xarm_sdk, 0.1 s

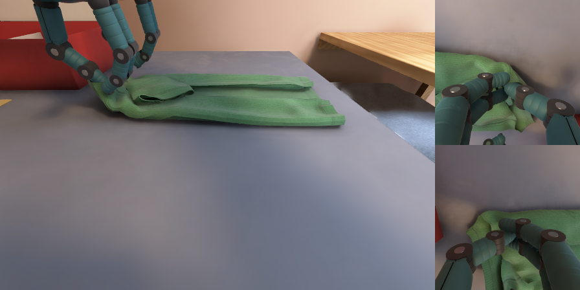R 559 145 851, 8 2 -100, 0 -100 -2, 0, tips 0 1 140, 12 -2 142, -12 1 144. L 441 150 850, 9 1 -100, -1 100 1, 0, tips 0 5 142, 12 -5 144, -12 -6 144. Base. Head 0 38. Camera 184 0 940, 79 0 -62, 0 -100 0
right.set_servo_cartesian([559.0, 145.4, 850.6, -178.7, -4.4, 0.0])
right.set_gripper_position(0)
right.move_thumb(0.0, 1.5, 140.5)
right.move_index(11.5, -2.1, 142.1)
right.move_middle(-11.5, 1.1, 143.6)
left.set_servo_cartesian([441.2, 149.7, 850.3, 179.2, 4.9, -179.8])
left.set_gripper_position(0)
left.move_thumb(0.0, 5.1, 142.2)
left.move_index(11.5, -5.3, 143.6)
left.move_middle(-11.5, -5.8, 144.5)
base.move(0.0, 0.0, 0.0)
head.move(-0.1, 38.0)

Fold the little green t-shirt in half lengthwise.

right.set_servo_cartesian([558.9, 139.4, 860.5, -178.6, -4.3, 0.1])
right.move_thumb(0.0, 13.5, 133.4)
right.move_index(11.5, -9.9, 138.0)
right.move_middle(-11.5, -9.5, 138.5)
left.set_servo_cartesian([441.2, 142.8, 860.3, 178.7, 4.9, -179.8])
left.move_thumb(0.0, -9.8, 133.8)
left.move_index(11.5, 5.7, 138.6)
left.move_middle(-11.5, 7.0, 138.4)
base.move(0.0, -0.1, 0.0)
head.move(-0.2, 38.0)
